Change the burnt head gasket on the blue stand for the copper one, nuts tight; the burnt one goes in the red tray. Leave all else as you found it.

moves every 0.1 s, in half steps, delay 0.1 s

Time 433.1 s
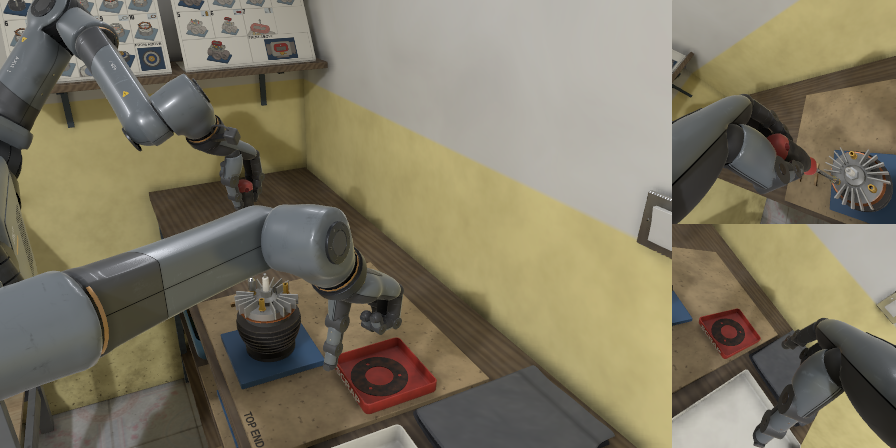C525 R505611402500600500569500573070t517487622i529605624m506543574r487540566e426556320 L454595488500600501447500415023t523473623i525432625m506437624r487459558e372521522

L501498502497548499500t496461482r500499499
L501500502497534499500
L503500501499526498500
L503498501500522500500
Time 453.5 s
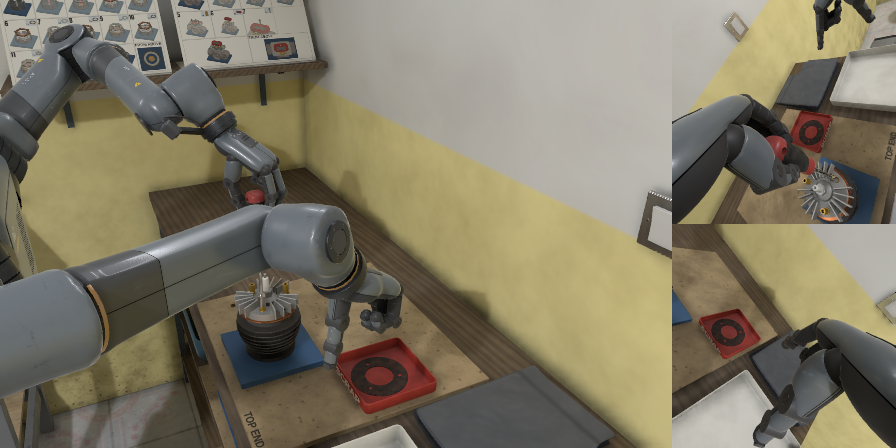C525 R505611403500600500569500573070t517487622i529605624m506543574r487540566e426556320 L461593473499600500406499533025t517474623i525432624m506433624r487458558e368537537

L502500499497594499500e541598530
L501500502498598501500e559598517
L502500504498606501500
L500500500498614501500t500491498i500505499m500504499
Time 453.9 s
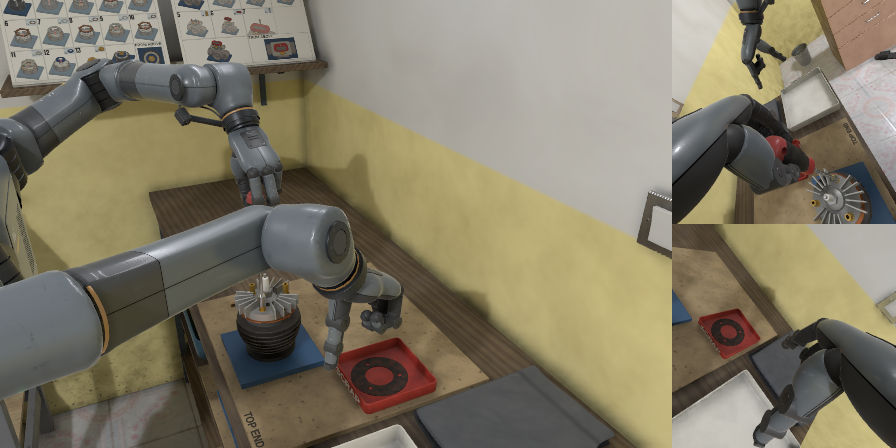C525 R505611402500600500569500573070t517487622i529605624m506543574r487540566e426556320 L461594473500600501451499587025t517474623i525432624m506433624r486458557e375554543

L498500496499618503500t500498500i500501500m500501500
L500500496499602503500t500501500i500499500m500499500e580522446
L501500497498558501500t500501500i500498500m500498500
L498500501501504502500t500502500i500498500m500498500
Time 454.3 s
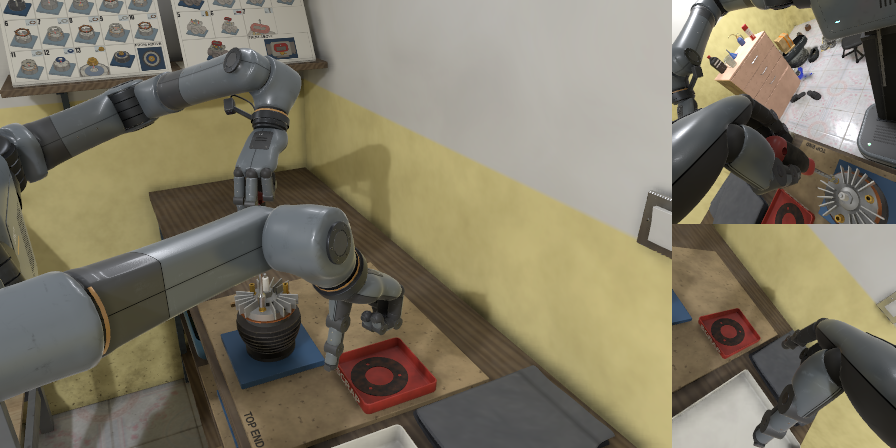C525 R505611402500600500569500573070t517487622i529605624m506543574r487540566e426556320 L461594472500600500525500597028t517476624i526430624m506432624r486458557e392563534

L496498505501446502500t500502500i500498500m500497500
L496498505502404499500t500505500i501495500m500495500r500501502e426476548
L496500502502388499500r500501505
L497500499500386500500i500498500m500497500r500502506e417454532
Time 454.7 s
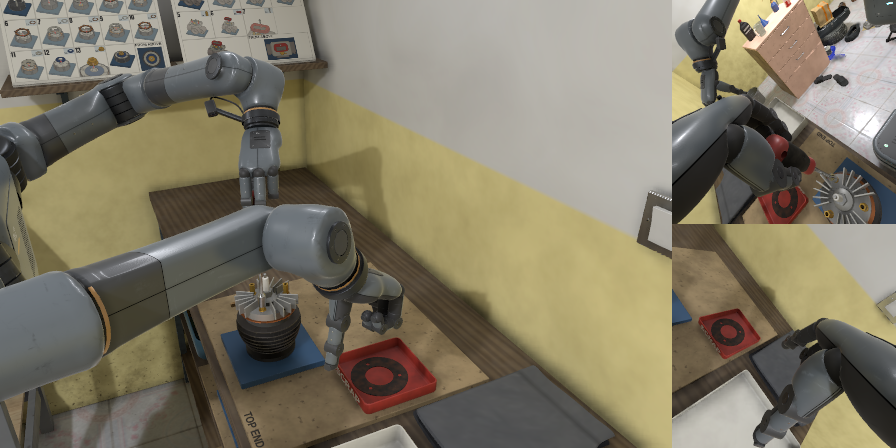C525 R505611403500600500569500573070t517487622i529605624m506543574r487540566e426556320 L461594473500600501479499598036t517479624i526426624m506427624r487458558e386561539

L501500497499394498500t500502500r500501506e429442515
L501498497499400498500r500501505
L499498498500402500500r500500503
L499500498500404500500e491460487
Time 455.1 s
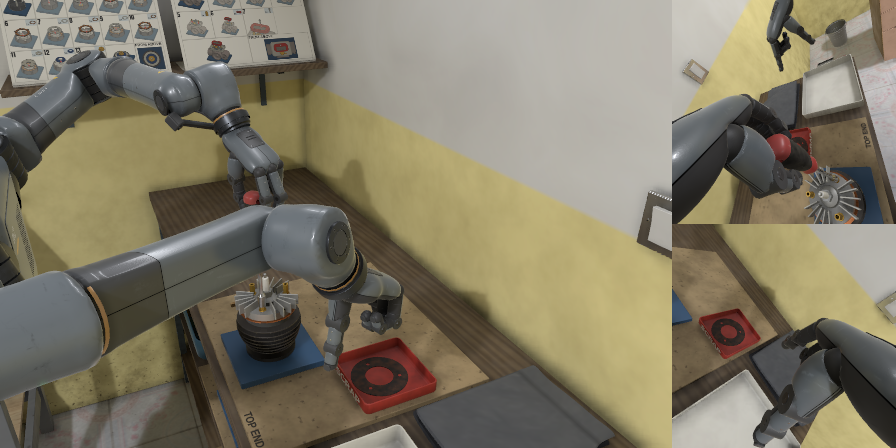C525 R505611402500600500569500573070t517487622i529605624m506543574r487540566e426556320 L461593473499600500416499555040t517481624i526425624m506425625r487460566e371550543

L500500500501400497500
L502500499502392499500
L502500499502388499500e554460451
L501500497502386499500
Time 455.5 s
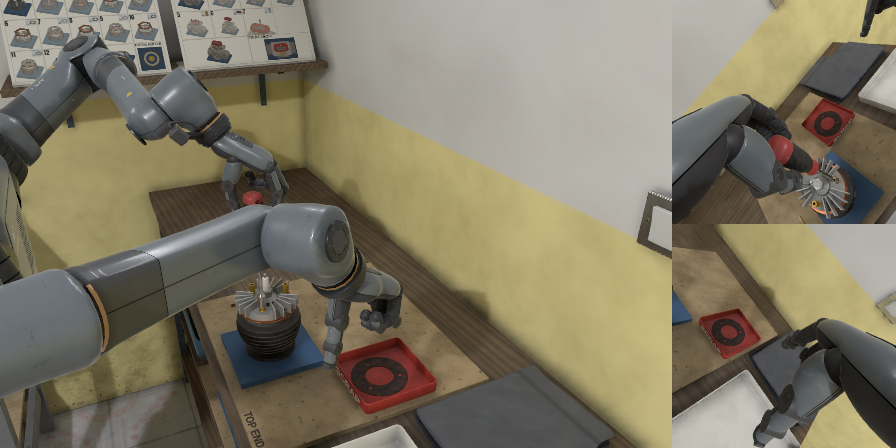C525 R505611403500600500569500573070t517487622i529605624m506543574r487540566e426556320 L461594473499600499402499481040t517482624i526425624m506425625r487460566e374542538

L501498497502384499500e569454421
L500498500503384501500e568456410
L500498500503384501500t500495500i500505500m500505500e564466407
L499502498504386503500t500489500i499510500m500511500e549454391
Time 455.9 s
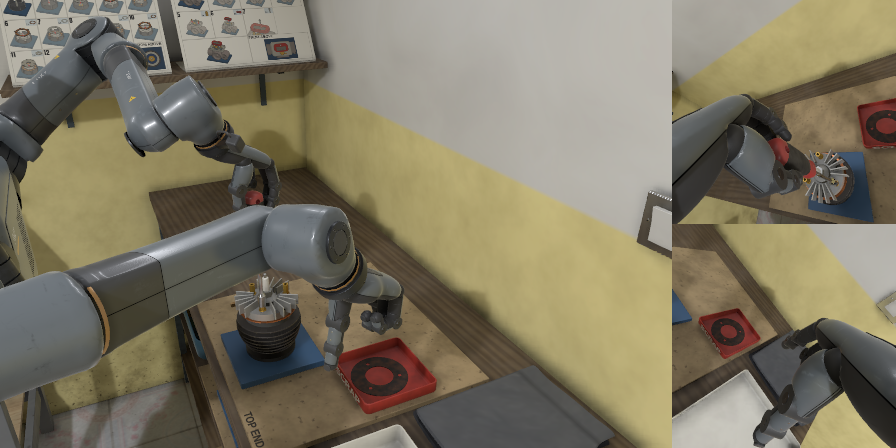C525 R505611402500600500569500573070t517487622i529605624m506543574r487540566e426556320 L461593473500600499450499413039t517481624i526426624m506425625r487460566e387533522

L497500499504408503500t500496500i500501500m500501500e524444390
L499496498503452501500t501492498i500502499m500502499r500500498e502460431
L497498499500508500500t502487496i500506498m500503498r500500497
L497500504498566501500t502487496i499508498m500506498r500500497e466490538
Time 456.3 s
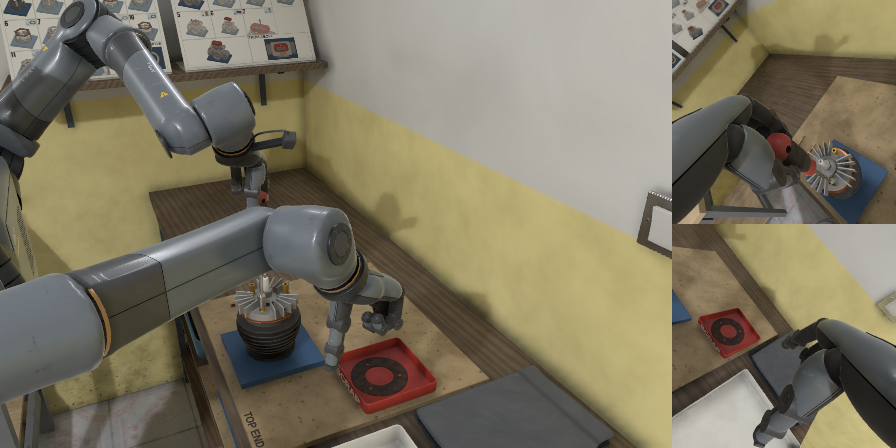C525 R505611402500600500569500573070t517487622i529605624m506543574r487540566e426556320 L461594472500600500500500400028t516474623i526429624m506431624r487460565e393524503

L498500505498600501500t501488497i499510498m500505498r500500497e450504576
L497498504499614498500i499511498r500500497
L498498501499616498500m500503499r500500497
L499500498498616501500t502488498i499511498r500500497e432536590
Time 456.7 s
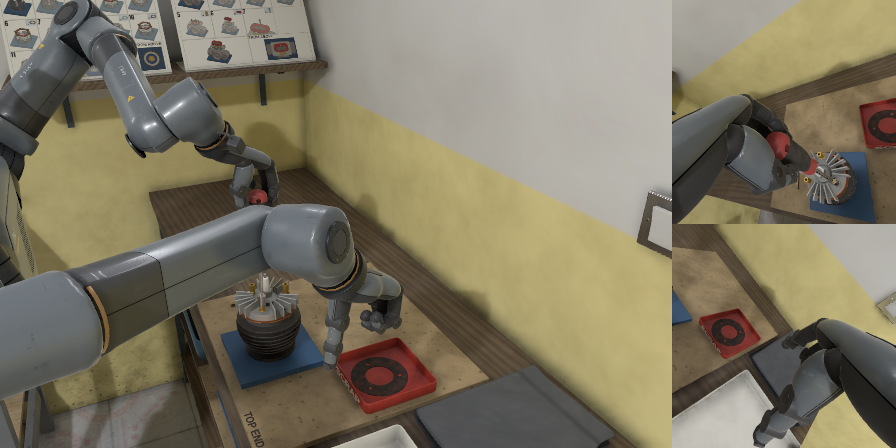C525 R505611403500600500569500573070t517487622i529605624m506543574r487540566e426556320 L461594473500600500433500425025t516473623i526429624m506435623r487460561e384525516

L499500498498616501500
L499500498499614498500r500499498e441544567
L498500501499610498500
L499500503497602499500
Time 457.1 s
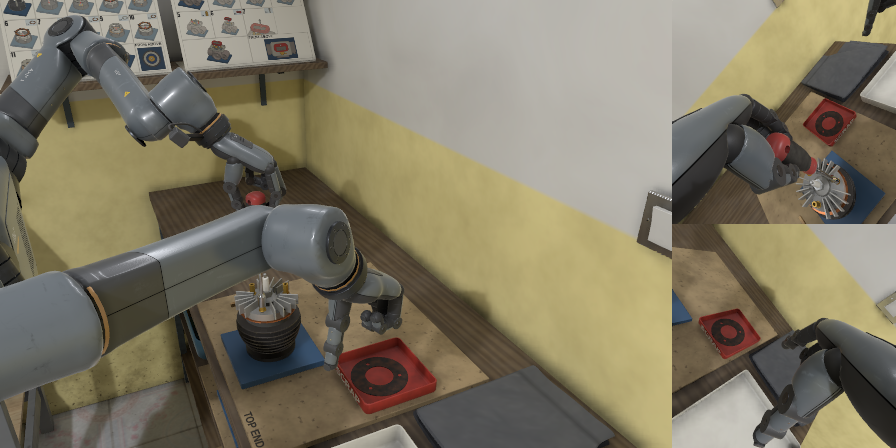C525 R505611402500600500569500573070t517487622i529605624m506543574r487540566e426556320 L461594472499600501400499500024t516473623i526430625m506435623r487459558e371533533

L503500501497596499500t503487497r500499498
L504500498498594501500e520568530
L502500499500596500500e545600530
L501500502498600501500
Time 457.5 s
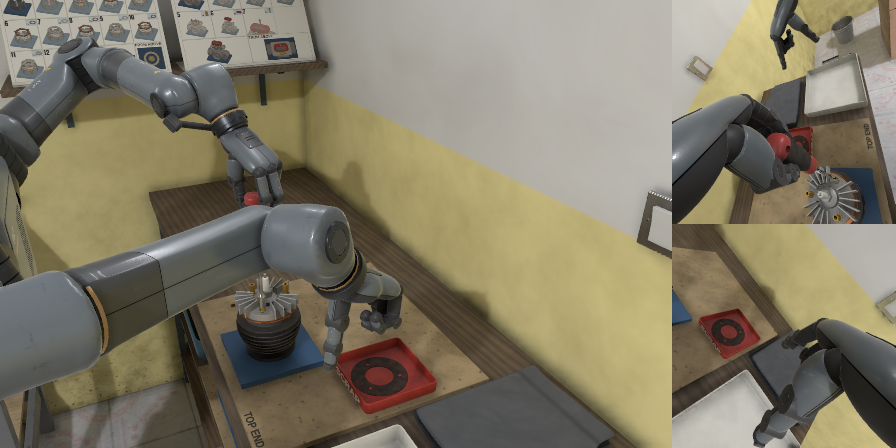C525 R505611402500600500569500573070t517487622i529605624m506543574r487540566e426556320 L461594472500600501425499566024t517473623i526430625m506435623r487458556e370544541

L502500504498608501500
L500500500498614501500
L498500496498618501500
L500500496498596501500
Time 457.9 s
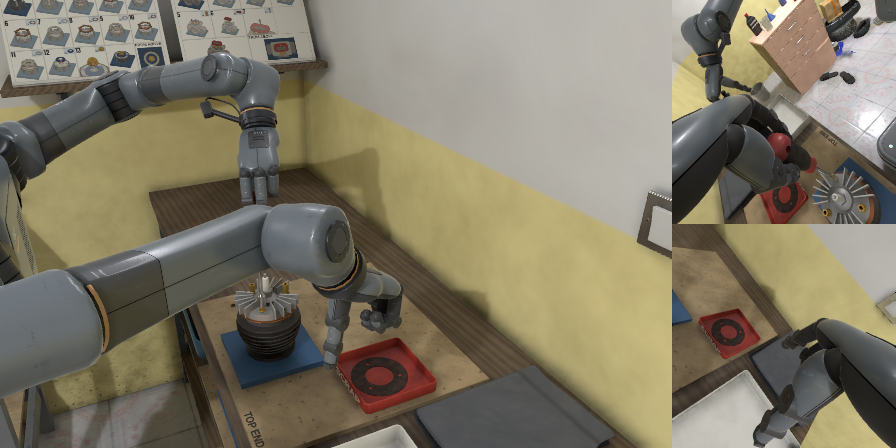C525 R505611403500600500569500573070t517487622i529605624m506543574r487540566e426556320 L461594473501600500496500600024t517473623i526429625m506435623r487458556e384559539

L501500497499550503500
L498500501501514502500
hold
hold
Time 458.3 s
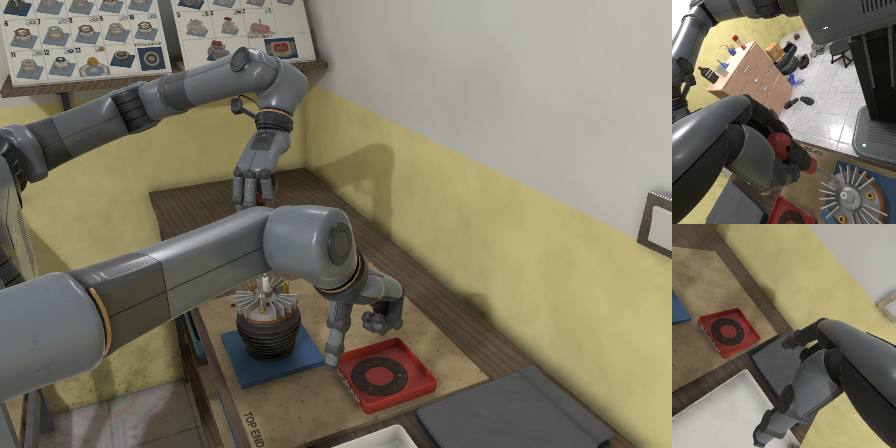C525 R505611402500600500569500573070t517487622i529605624m506543574r487540566e426556320 L461594472500600500528500596024t517473623i526429625m506435623r487458556e395563533

hold
Lt501489497i499509498m500501500r500499500
L500498500500490500500t500496499i500503499
L498498501502452499500t500501500i500499500m500499500r500501500e459484529
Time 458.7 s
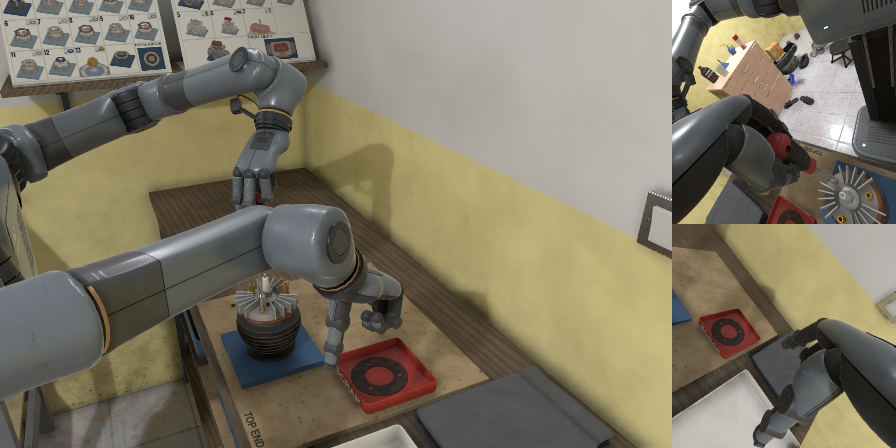C525 R505611402500600500569500573070t517487622i529605624m506543574r487540566e426556320 L461594472500600500527500596025t516473623i526429625m506435623r486457556e395563533

L499500503502410499500t501501500i500499500r500501500
L497500504500390500500t501502500i500498500m500498500
L496498502500388500500t501502500i500498500m500497500e416452533
L499498498499394498500t500506500i500495500m500494500r500500501
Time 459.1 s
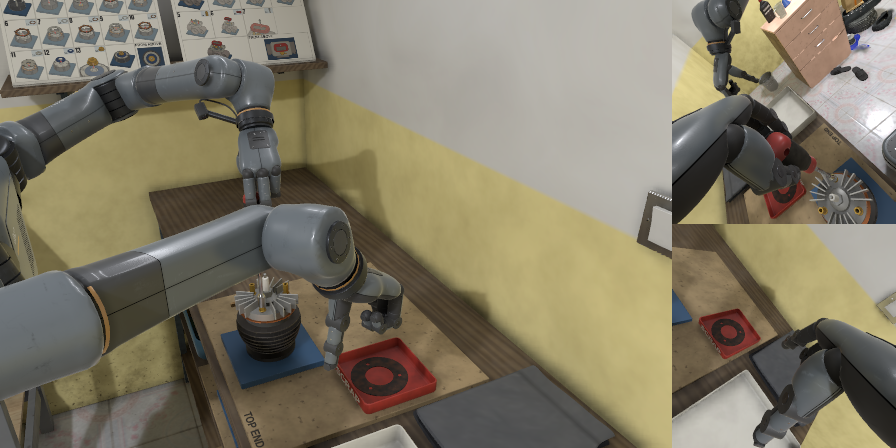C525 R505611403500600500569500573070t517487622i529605624m506543574r487540566e426556320 L461594473499600501463499593029t517476623i526427625m506433623r487458556e382559540

L500498496499400498500m500494501r500501505e443442503
L501500497499404498500i500499500m500495501r500502506
L500498500502404499500m500497501r500502506
L499500498502402499500r500500505
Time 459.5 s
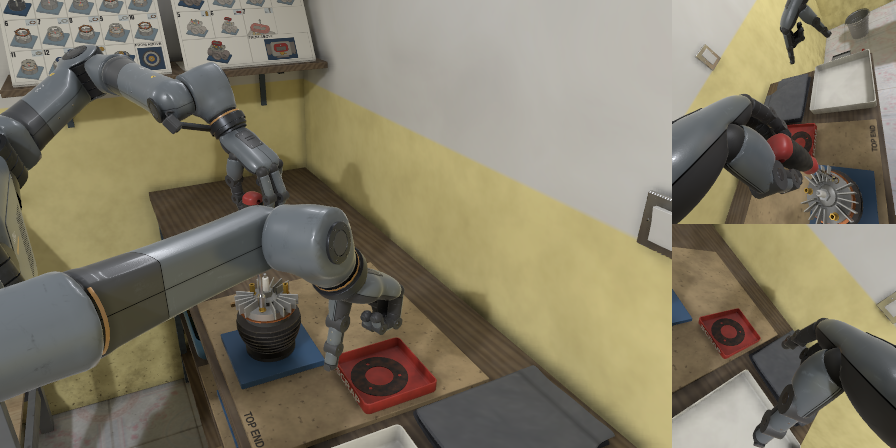C525 R505611402500600500569500573070t517487622i529605624m506543574r487540566e426556320 L461594473499600500410499544039t517481623i526424625m506427624r487460561e370548542

L499500498502396499500i500501500r500500504
L502500499502390499500m500499500e549460456
L504500498502386499500
L501498497502384499500e570458427
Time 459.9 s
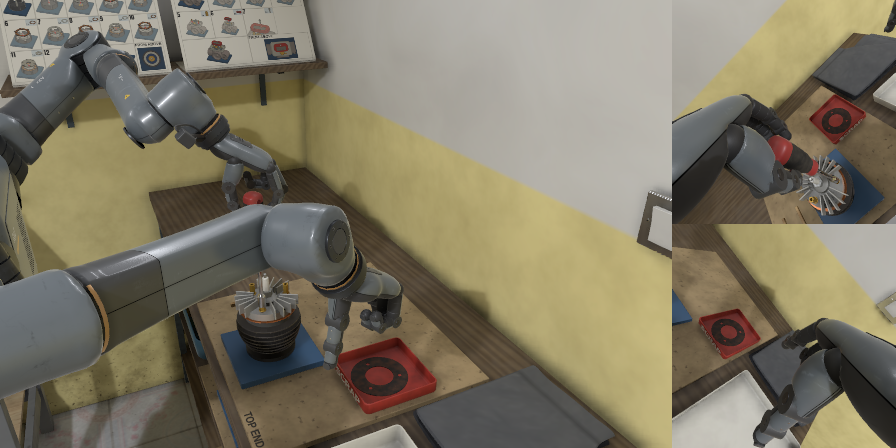C525 R505611403500600500569500573070t517487622i529605624m506543574r487540566e426556320 L461594473499600499406499467040t517481623i526425625m506425624r487460566e376540536

L499498498502384499500e566452411
L500498500504386500500t500496500i500504500m500503500
L498500501504386503500t500491500i499509500m500509500e558464399
L497500499502400504500t500498500i500501500m500501500e533452395
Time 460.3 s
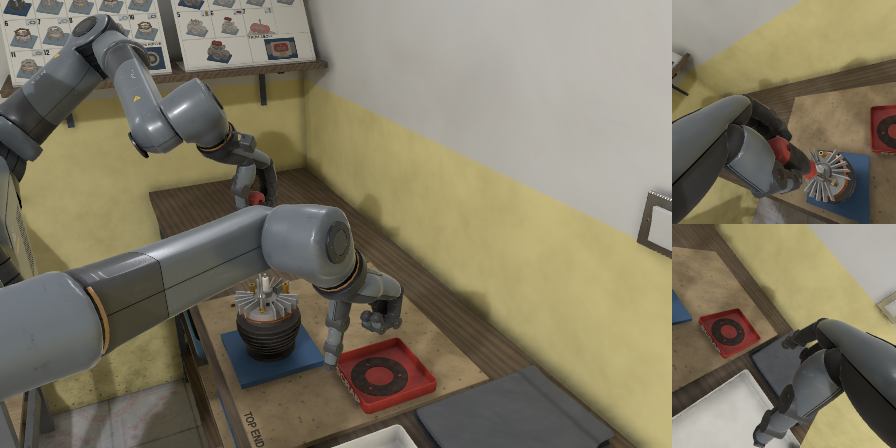C525 R505611402500600500569500573070t517487622i529605624m506543574r487540566e426556320 L461594473500600499463499407036t517479623i526427625m506427624r487460566e390532519

L499498498503444501500t501494499i500503499m500502499r500500499
L499498498502498499500t502489498i500505499m500503499r500500497
L499500503500554500500t502484496i499508498m500507498e472494533
L498500505498594501500t501490498i499507499m500504499r500500497
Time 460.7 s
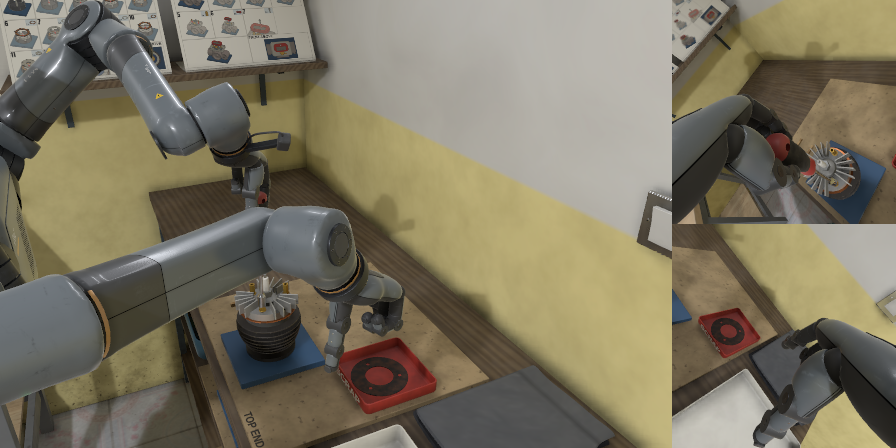C525 R505611402499600500569500573070t517487622i529605624m506543574r487540566e426556320 L462594472500600500489500401027t517474623i526429625m506432623r487460564e393526506

L495500503498610501500i499508498r500500497
L497500499498614501500t501490497i499509498m500503499r500500497
L500500500498616501500t501488497i499510498m500504499r500500497
L500500500497616499500t501487497r500500497
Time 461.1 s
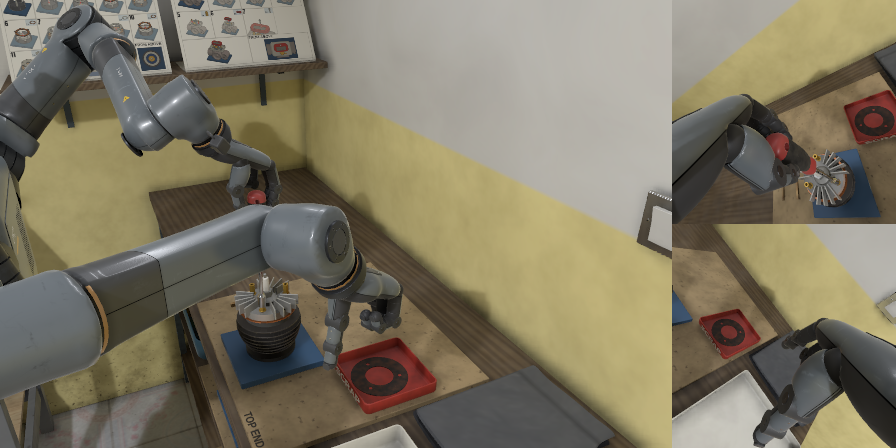C525 R505611402500600500569500573070t517487622i529605624m506543574r487540566e426556320 L461594473499600500420499440026t517473623i526429624m506433623r487460561e382528522

L500500500497614499500i499510498m500504499r500499498e436544568
L498500501499612498500r500499498
L498500501499606498500
L500500500497596499500
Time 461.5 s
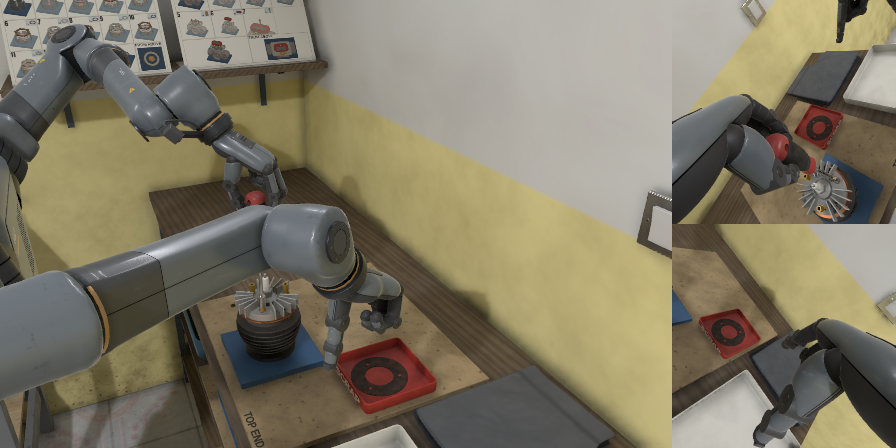C525 R505611403500600500569500573070t517487622i529605624m506543574r487540566e426556320 L461594473500600501402499519025t516473623i526430624m506434623r487459558e370537537

L504500498498594501500t501486497r500499499e518564526
L504500500498598501500e547596525
L501500502498604501500e563600512
L499500503498608501500
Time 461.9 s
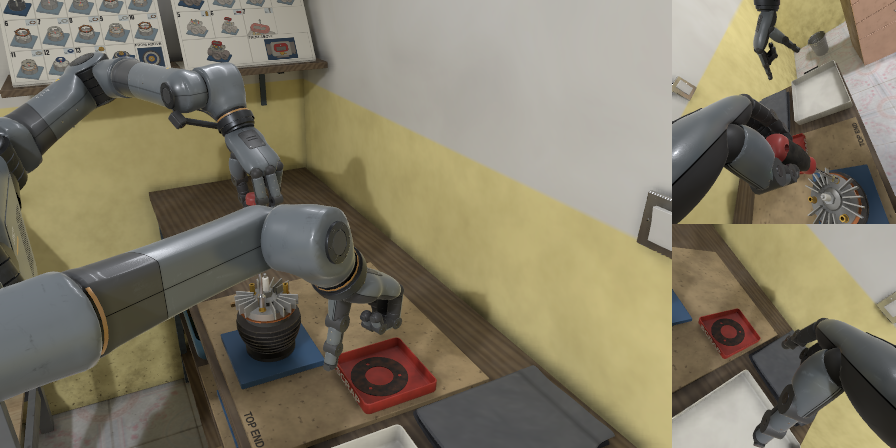C525 R505611402500600500569500573070t517487622i529605624m506543574r487540566e426556320 L461594473500600501438499579025t516473623i526430624m506434623r487458557e373551542

L500500500498612501500t501492498i500505499m500502499
L501500497498616501500t500499500i500501500m500501500e588530449
L500500496499594503500t500501500i500499500m500499500
L501500497501548502500t500501500i500498500m500498500
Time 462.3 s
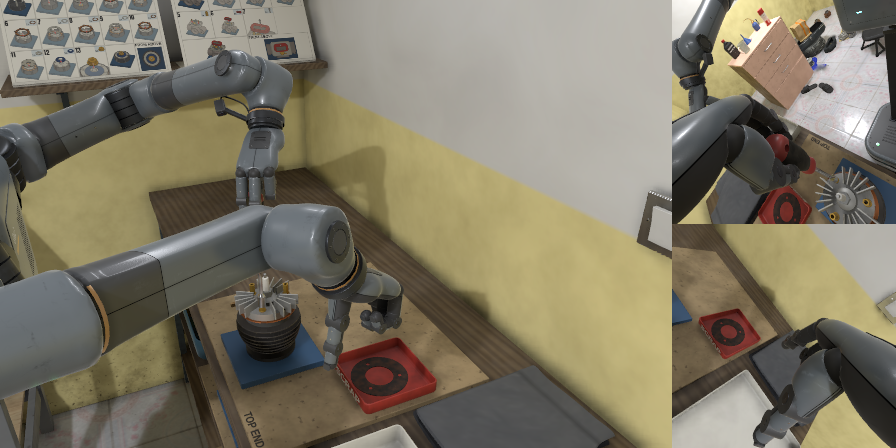C525 R505611402500600500569500573070t517487622i529605624m506543574r487540566e426556320 L461594473501600500515500599027t516475624i526429625m506433623r487458557e389563537

L498500501501492502500t500502500i500498500m500497500
L496500505500436500500t500502500i500498500m500497500
L496500505502400499500t500506500i500495500m500495501r500501503e422474550
L496498502502388499500t501505500i500497500m500495501r500501505
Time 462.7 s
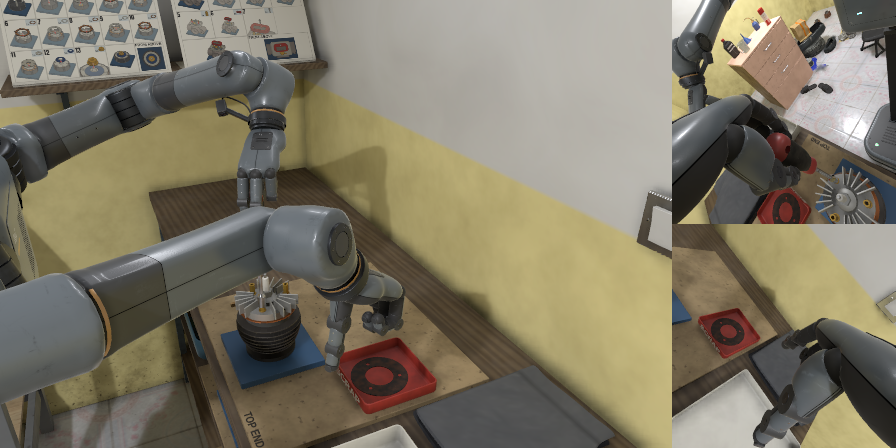C525 R505611402499600500569500573070t517487622i529605624m506543574r487540566e426556320 L461594473500600500496500600032t516477624i526426625m506430623r487458557e390564537

L499498498500388500500i500499500r500501505
L500500496500394500500i500501500r500501506e436452516
L501500497499398498500m500499500r500501505
L499500498499400498500r500500504
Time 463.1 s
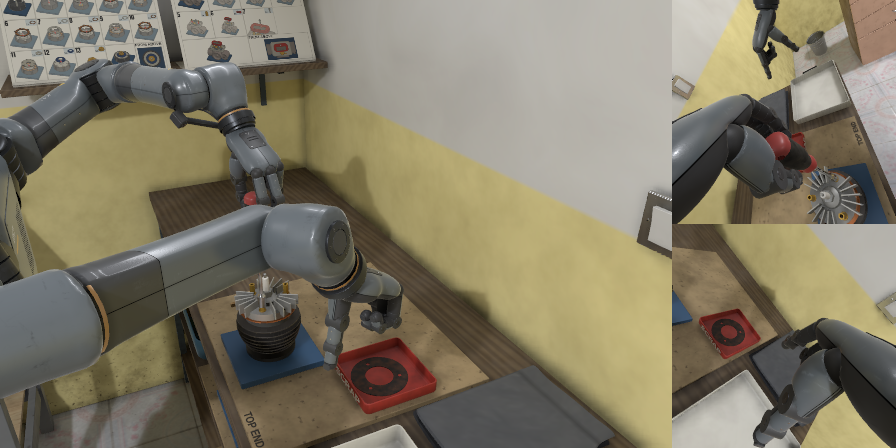C525 R505611402500600500569500573070t517487622i529605624m506543574r487540566e426556320 L461594473499600501425499566039t517481624i526424625m506426624r487460564e374554543

L499498498499400498500
L500498500502396499500
L502500499502390499500e543460462
L504500498502386499500
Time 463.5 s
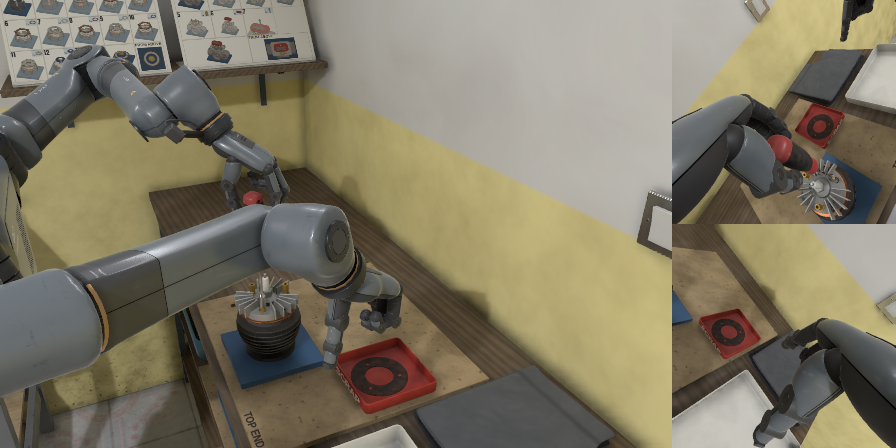C525 R504611403500600500569500573070t517487622i529605624m506543574r487540566e426556320 L461594473499600499400499495040t517481624i526425625m506425624r487460566e373547541

L501498497504386498500
L499500498503386501500e575464424
L500500500503386501500t500498500i500502500m500501500
L500500500503386501500t500493500i499507500m500507500e553444395
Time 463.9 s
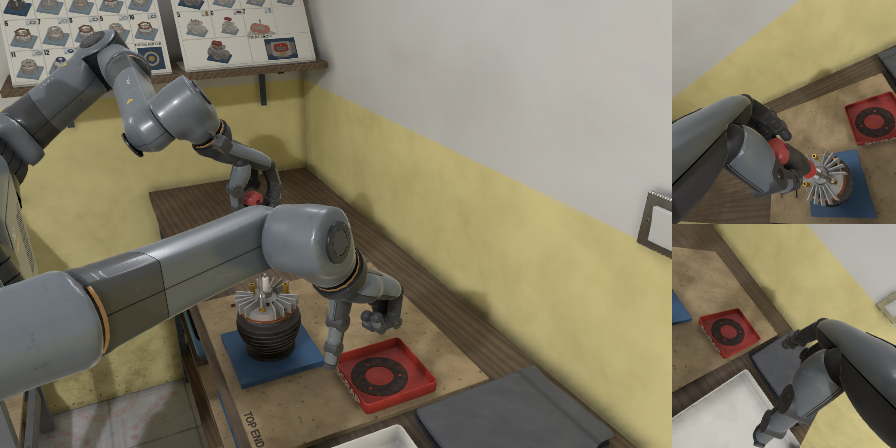C525 R505611402500600500569500573070t517487622i529605624m506543574r487540566e426556320 L461594473500600499438499422040t517481624i526425625m506425624r487460566e387539528

L499500498504390503500t500495500i499505500m500505500e528416372
L499494498503424501500t500495499m500502499r500500499e509432401
L496494497502472499500t501490498i500504499m500503499r500500497e496466454
L496498502500534500500t501485496i499507498m500506498
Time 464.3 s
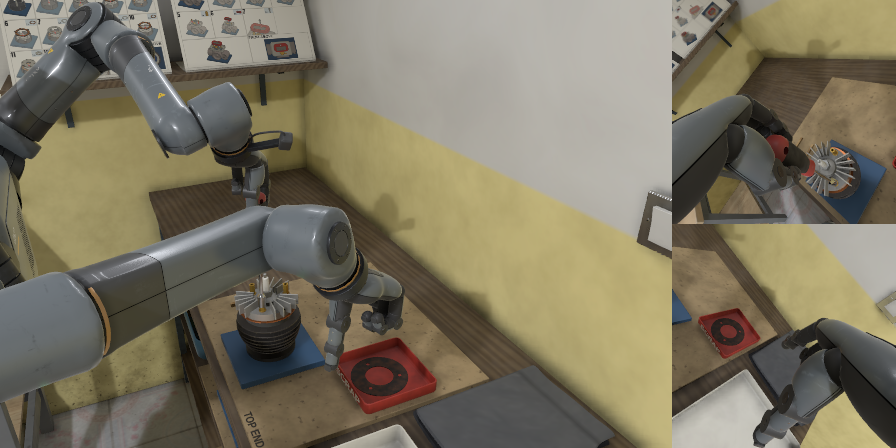C525 R505611402500600500569500573070t517487622i529605624m506543574r487540566e426556320 L461594472500600500498500400029t517476623i526429625m506430624r487460566e394526506

L498500505500582500500t501491498i500505498m500503499r500500497
L498500505498606501500i500506498m500503499r500500497
L497500504498614501500t501491498i499507499r500500497
L499500498499616498500t501489498i499508499m500504499r500500497
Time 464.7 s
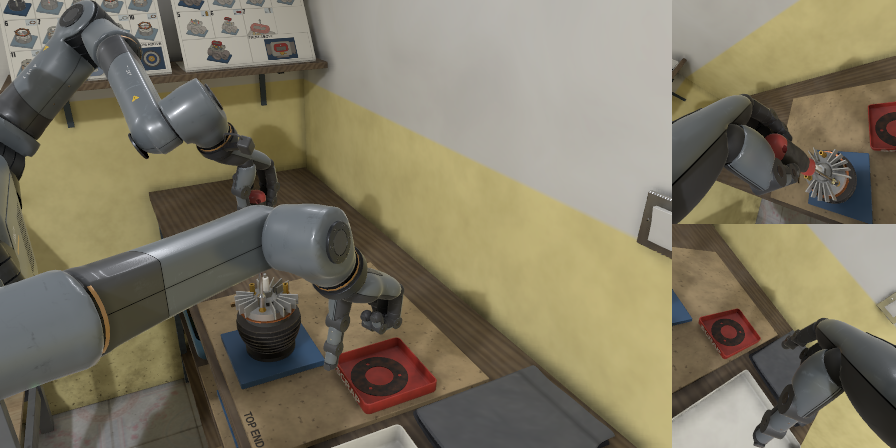C525 R505611403500600500569500573070t517487622i529605624m506543574r487540566e426556320 L461594473499600500442499419026t517473623i526430624m506432623r487460562e387526515

L501500497499616498500r500500497e431540584
L500500500498612501500t501487497i499509498m500506499
L499500503498610501500i499510498r500499498
L499500503497606499500e461536541
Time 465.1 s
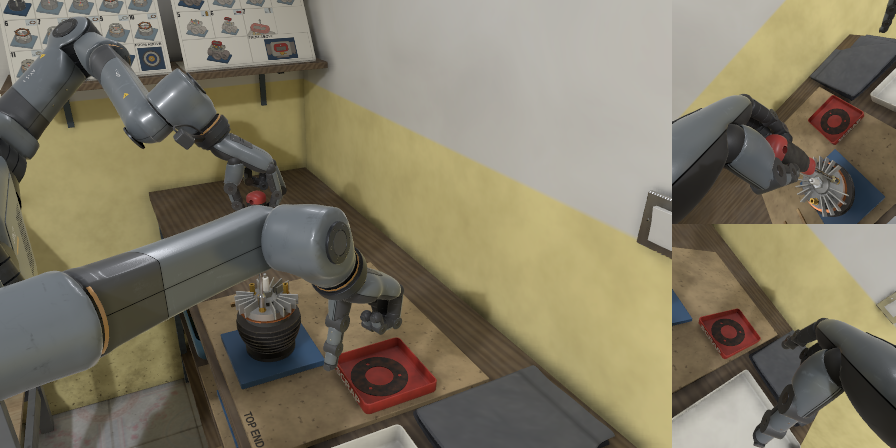C525 R505611402500600500569500573070t517487622i529605624m506543574r487540566e426556320 L461594472499600500401499490025t517473623i526430625m506432624r487460559e373534533

L501502502497598499500
L502500499497594499500m500506498r500499499e504550525
L501500497498596501500e531586529
L502502499498598501500e551596520
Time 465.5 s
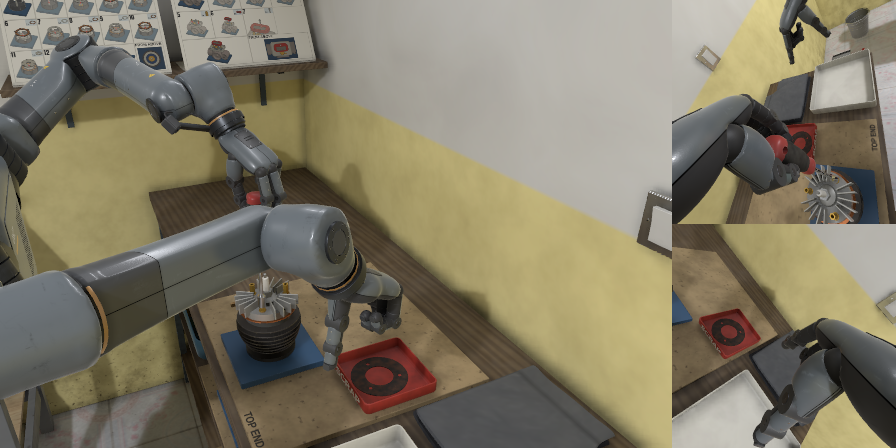C525 R504611402500600500569500573070t517487622i529605624m506543574r487540566e426556320 L461594473500600501419499559025t517473623i526431625m506433624r487458557e369542540

L502502504498604501500
L501500502498612501500
L499500498498616501500
L500500496498610501500e587528447
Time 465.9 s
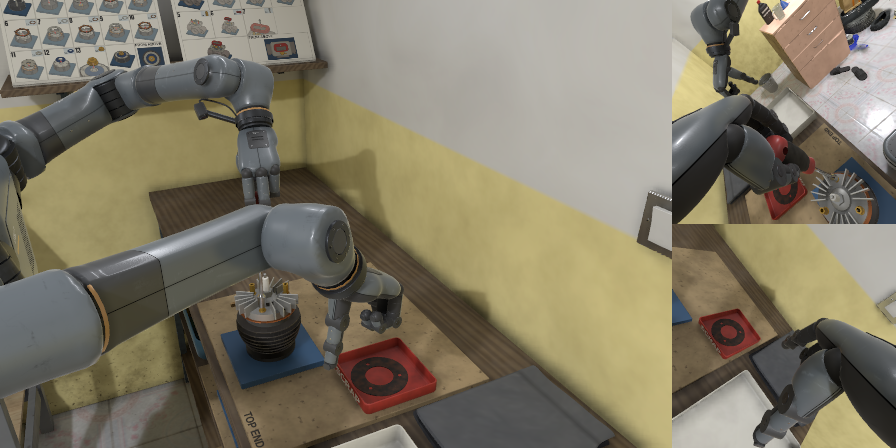C525 R505611403500600500569500573070t517487622i529605624m506543574r487540566e426556320 L461594473501600501485500599025t517473623i526431625m506433624r487458557e382559540

L501500497499572503500
L499500498501528502500
Lt501488497i499508498m500504498r500499499
Lt501490498i500507499m500504499
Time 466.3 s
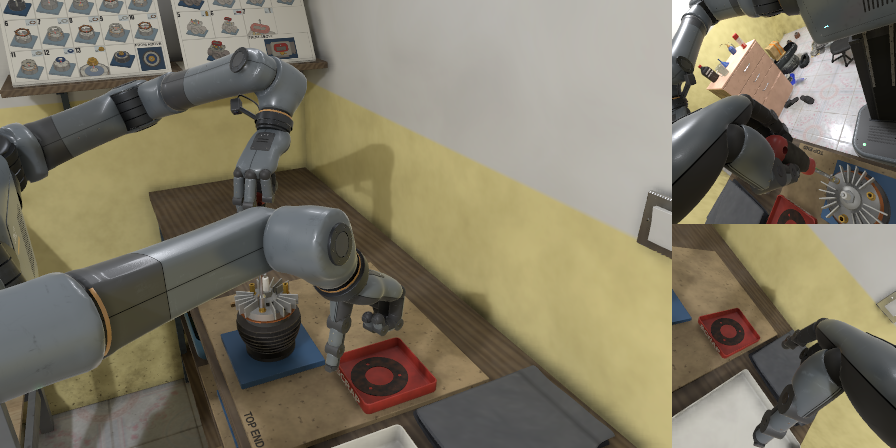C525 R505611402500600500569500573070t517487622i529605624m506543574r487540566e426556320 L461594472500600500528500596025t517473623i526431625m506433624r487458557e394563533

Lt501491498m500503499
hold
Lt500495499i500504499m500502499
Lt500499500i500501500m500501500
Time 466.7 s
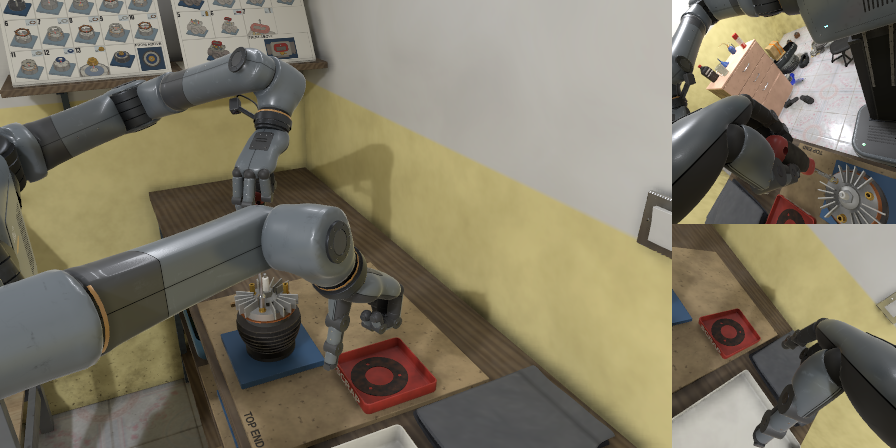C525 R505611402500600500569500573070t517487622i529605624m506543574r487540566e426556320 L461594473500600500528500596026t517474623i526431625m506433624r486457556e394563533

L499500503500478500500t500501500i500499500m500499500
L499500503500432500500t500501500i500498500m500498500
L499502503500398500500t500502500i500497500m500497500e420472549
L496502502500386500500t500502500i500497500m500497500
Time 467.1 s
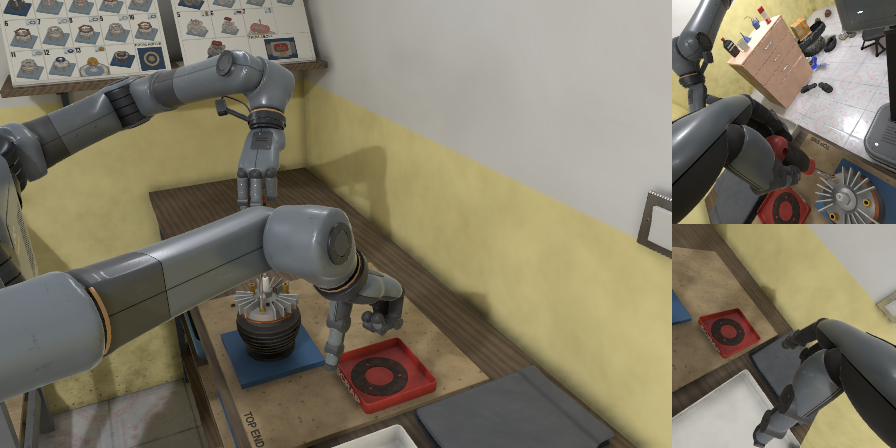C525 R505611402499600500569500573070t517487622i529605624m506543574r487540566e426556320 L462594473500600501495499600030t516476624i526429625m506431624r486457556e390562536

L496498500500388500500t500505500i500496500m500496500r500502504
L498498496499394498500m500496501r500503506e433440510
L501500497501400497500i500499500r500502507
L501500497502404499500r500501506
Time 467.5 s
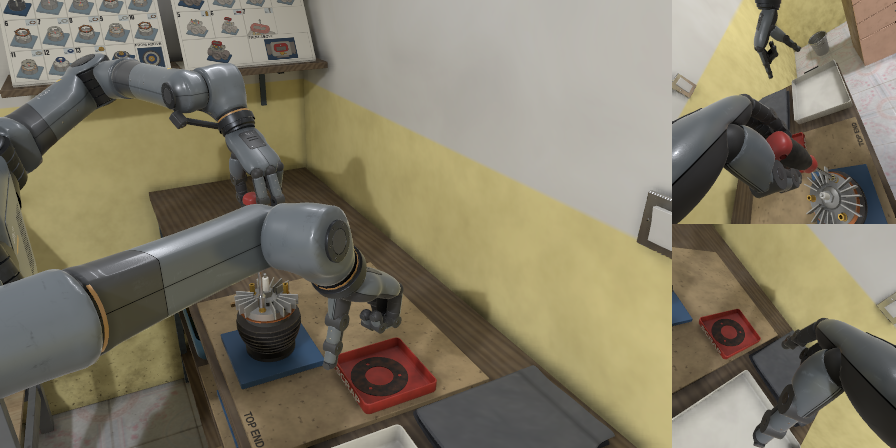C525 R505611403500600500569500573070t517487622i529605624m506543574r487540566e426556320 L461594473499600500424499565038t516480624i526425625m506426624r487459561e373552543

L500500500500402500500m500499500r500500504
L500500500501398497500r500500503e518464475
L500500500502390499500
L501498497502384499500e559456444
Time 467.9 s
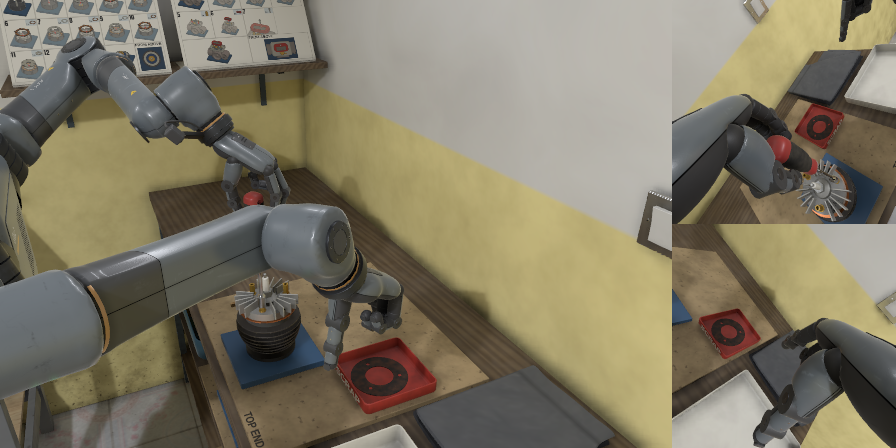C525 R505611403500600500569500573070t517487622i529605624m506543574r487540566e426556320 L461594473499600500400499496039t516481624i526425625m506425625r487460566e372543539

L504498498502384499500
L502498499503384501500e569452416
L500500500503382501500t501499500i500502500m500501500
L497500499503382501500t501494500i499506500m500506500e561466402
